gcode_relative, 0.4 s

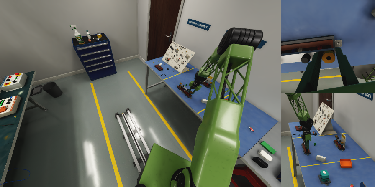R 911 40 60, 0 0 -100, -47 -88 0, 34. Base. Camera 9 229 892, 58 29 -76, 45 -89 0

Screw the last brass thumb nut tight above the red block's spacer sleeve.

G91 G1 X-0.1 Y0.2 Z0.2 A0.0 B0.1 C14.6 S34.2
